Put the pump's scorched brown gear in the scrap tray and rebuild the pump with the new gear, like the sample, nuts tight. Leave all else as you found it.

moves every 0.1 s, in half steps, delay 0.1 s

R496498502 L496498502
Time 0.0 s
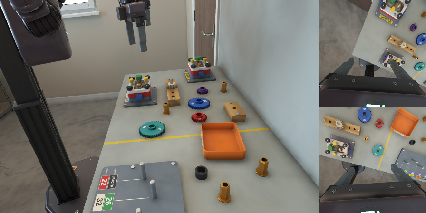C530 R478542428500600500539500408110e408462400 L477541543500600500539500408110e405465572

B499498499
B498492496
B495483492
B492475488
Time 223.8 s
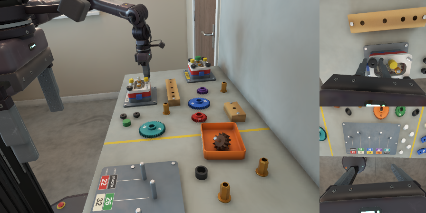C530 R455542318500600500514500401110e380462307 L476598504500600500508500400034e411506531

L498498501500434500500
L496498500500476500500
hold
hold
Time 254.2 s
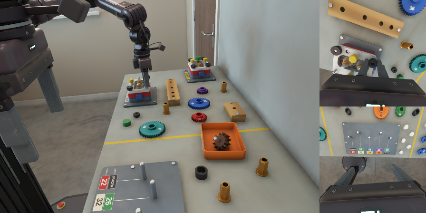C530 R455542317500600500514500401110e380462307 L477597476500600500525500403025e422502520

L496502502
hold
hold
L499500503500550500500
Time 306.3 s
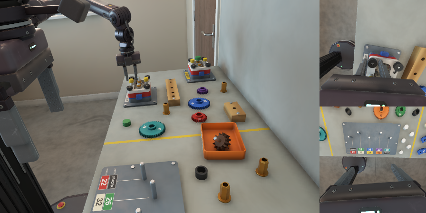C530 R455542318500600500514500401110e380462307 L456599503500600500594500533034e398502539

L497498499500382500500
L497500499500382500500
L498500501502384499500e501506502
L496500502502384499500
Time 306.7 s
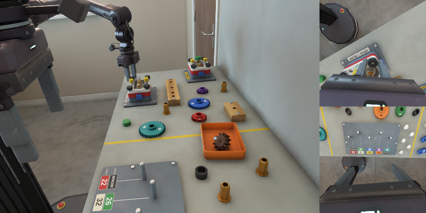C530 R455542318500600500514500401110e380462307 L456599503500600501522499598034e397505539

L497498499500382500500
L497498499500382500500
L498498501500382500500e504504498
L498500501499382498500
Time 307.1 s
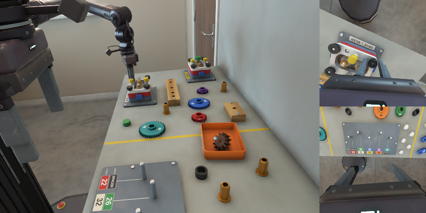C530 R455542318500600500514500401110e380462307 L456599504500600500437500578034e397507540

L500498500501384497500e504500498
L497498499500382500500e505492497
L497498499500382500500
L498500501500382500500
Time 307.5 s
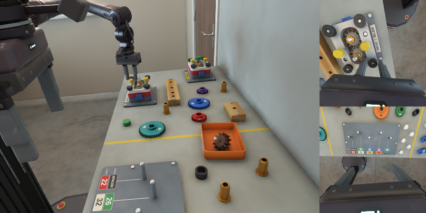C530 R455542318500600500514500401110e380462307 L456599503500600500401500510034e397507540

L498500501500382500500e505502497
L498500501500384500500e504490498
L497498499500384500500
L497498499500382500500e504502498
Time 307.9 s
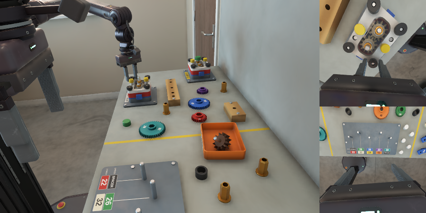C530 R455542318500600500514500401110e380462307 L456599503500600500430500429034e397507540

L498498501500382500500
L500498500500382500500e505494497
L497500499500382500500
L497498499499392498483
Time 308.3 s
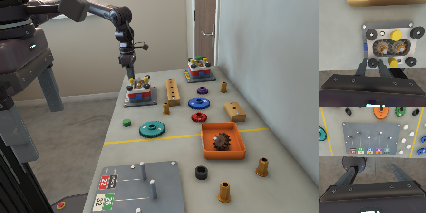C530 R455542318500600500514500401110e380462307 L456599503500600500523500403034e397507540

L496500500499434498500e498504501
L498500501500476500500
hold
hold
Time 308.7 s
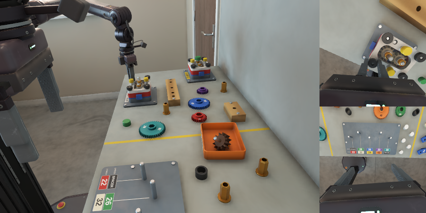C530 R455542318500600500514500401110e380462307 L456599503500600500542500409026e397507540

hold
L498498501500508500500
L498498501500550500500
L498498501500594500500
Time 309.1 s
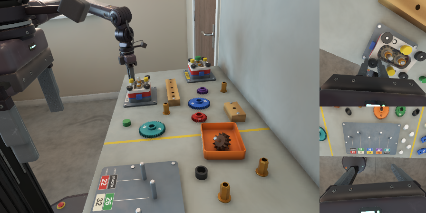C530 R455542318500600500514500401110e380462307 L456599503500600500526500403026e397507540

L498498501500614500500e508484494
L498498501500618500500
L498498501500618500500
L498498501500618500500
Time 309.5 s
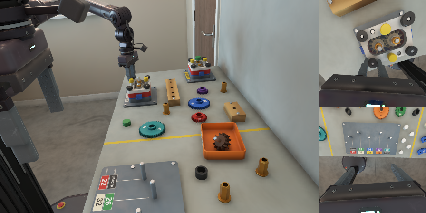C530 R455542317500600500514500401110e380462307 L456599503500600500442500419026e397505540

L498498501500618500500e510486493
L498498501500618500500
L498498501500618500500
L498498501500616500500e506488494
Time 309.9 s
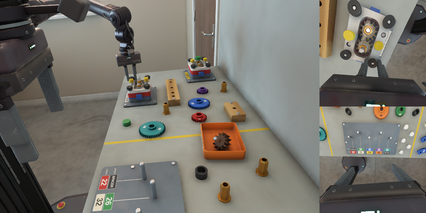C530 R455542318500600500514500401110e380462307 L456599503500600500400500495026e398503539

L498498501500616500500
L498498501500618500500
L498498501500618500500e511484490
L498498501500618500500e508492494
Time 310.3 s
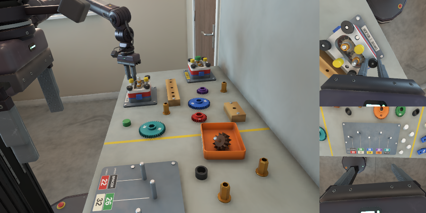C530 R455542318500600500514500401110e380462307 L456599503500600500442500582026e398499538

L498498501500618500500
L498498501500618500500
L498498501500616500500e501508502
L498498501500616500500
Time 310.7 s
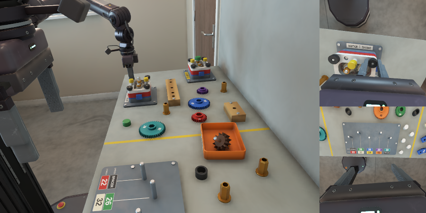C530 R455542318500600500514500401110e380462307 L456599503500600500517500599026e398500538

L498498501500618500500
L498498501500618500500e504500498
L498498501500618500500
L498498501500618500500
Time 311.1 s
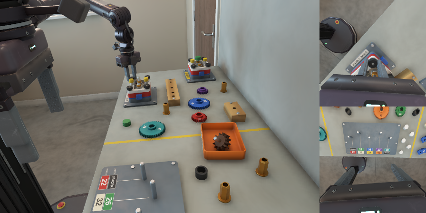C530 R455542318500600500514500401110e380462307 L456599503500600500588500548026e398500538

L498498501500618500500
L498498501500610500510
L498498501500568500508
hold
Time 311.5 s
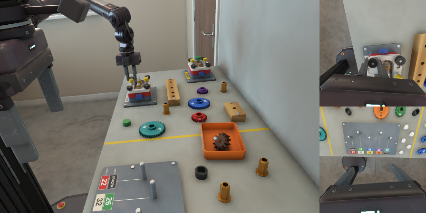C530 R455542318500600500514500401110e380462307 L457599503500600500597500475034e398499538

L498498501500504500500
L497500499
hold
hold
hold
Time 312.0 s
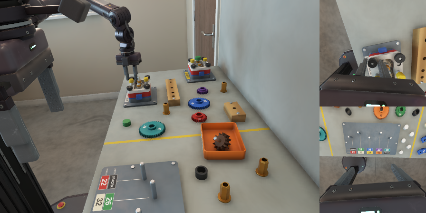C530 R455542318500600500514500401110e380462307 L457599503500600500597500475034e399498538

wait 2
L498500501500450500500
L498500501500400500500e501508502
L498498501500384500500
L498498501502382499500
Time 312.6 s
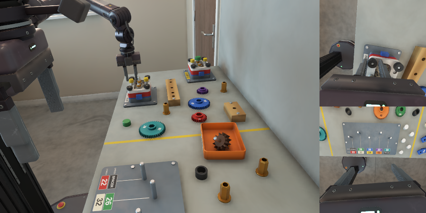C530 R455542318500600500514500401110e380462307 L457599503500600500594500533034e398500538

L498498501502382499500e503508501
L497498499499382498500
L497500499499382498500
L498500501500382500500
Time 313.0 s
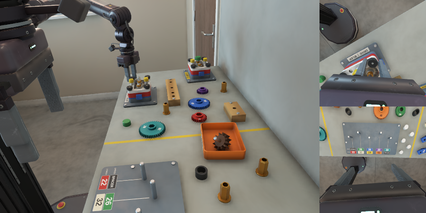C530 R455542318500600500514500401110e380462307 L456599503500600500532500595034e398503539

L498498501500384500500e503510501
L498498501500384500500
L497498499500382500500
L497500499500382500500e505504497
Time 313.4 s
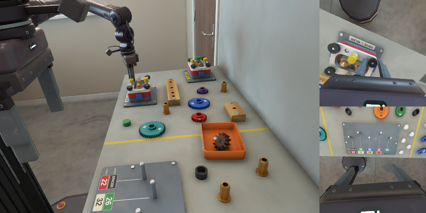C530 R455542318500600500514500401110e380462307 L456599503500600500446500584034e397506540

L497500499500382500500
L497498499500382500500
L498498501500382500500
L498500501500384500500e505502497
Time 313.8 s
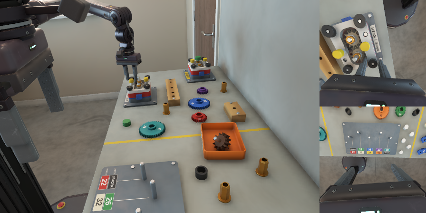C530 R455542318500600500514500401110e380462307 L456599503500600500401500510034e397508540

L498500501500384500500e504492498
L497498499500384500500
L497498499500382500500e504502498
L498498501500382500500
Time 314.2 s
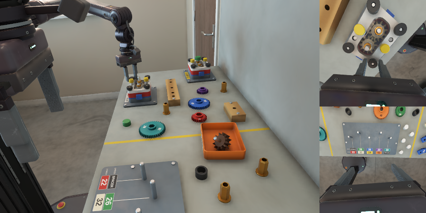C530 R455542318500600500514500401110e380462307 L456599503500600500430500429034e397507540

L498498501500382500500e504494498
L496500500500384500500
L499498498500384500500e505502497
L498500501500390500476
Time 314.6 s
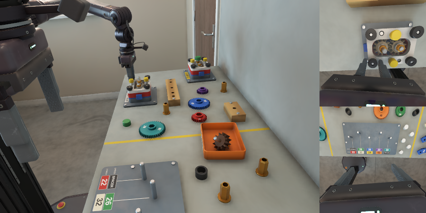C530 R455542318500600500514500401110e380462307 L456599503500600500512500401034e397507540

L498498501500432500500
L497500499500476500500
hold
L498498501
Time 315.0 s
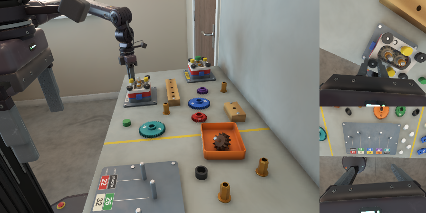C530 R455542318500600500514500401110e380462307 L456599503500600500541500409025e397508540

hold
L497498499500508500500
L497498499500550500500
L497498499500596500500e504490498
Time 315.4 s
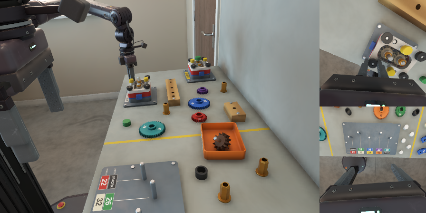C530 R455542318500600500514500401110e380462307 L456599503500600500516500401025e397508540

L497498499500614500500
L497498499500616500500e504488498
L497498499500618500500
L498498501500618500500e506486494
